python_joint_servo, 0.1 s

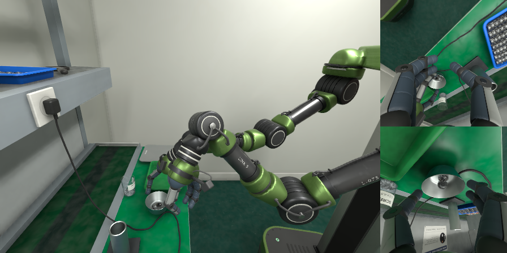R joints -30 57 41 -21 -54 -109, 784 189 54, 20 46 -87, -91 41 0, 86, tips 0 -51 147, 12 52 148, -12 52 148. L joints 2 43 92 -31 -104 -146, 677 302 151, 0 0 -100, 60 80 0, 23, tips 0 21 145, 12 -20 147, -12 -20 147. Torso joints 430. Camera 620 667 554, 12 -91 -40, -99 -14 4
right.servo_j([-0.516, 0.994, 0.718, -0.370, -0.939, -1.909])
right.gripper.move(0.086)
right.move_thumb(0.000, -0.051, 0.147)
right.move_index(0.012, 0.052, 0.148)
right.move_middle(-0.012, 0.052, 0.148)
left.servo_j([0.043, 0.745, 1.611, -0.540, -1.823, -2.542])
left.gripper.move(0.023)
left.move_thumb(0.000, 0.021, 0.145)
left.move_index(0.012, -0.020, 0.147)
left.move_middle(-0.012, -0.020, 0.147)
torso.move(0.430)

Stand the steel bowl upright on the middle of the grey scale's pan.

right.servo_j([-0.520, 1.012, 0.620, -0.399, -0.863, -1.864])
right.gripper.move(0.098)
right.move_thumb(0.000, -0.058, 0.146)
right.move_index(0.012, 0.056, 0.147)
right.move_middle(-0.012, 0.056, 0.147)
left.move_middle(-0.012, -0.019, 0.147)
